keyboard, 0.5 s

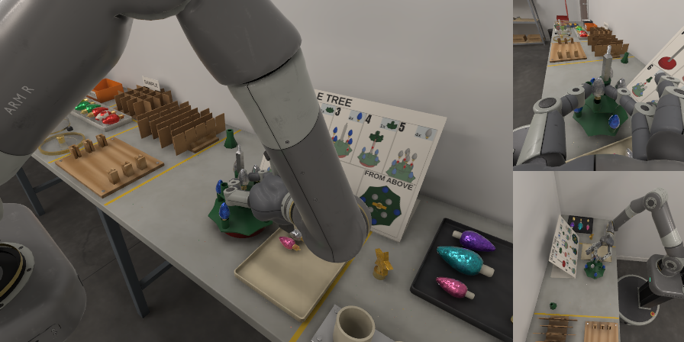R -30 409 566, -50 29 81, 85 -1 53, 22, tips 0 -24 175, 30 103 173, 0 21 178, -30 103 173. Base. Camera 571, -1 56 83, 100 2 0

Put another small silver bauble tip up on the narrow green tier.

> f18 k2 j2 x15 index 0 4 -3 ring 0 4 -3
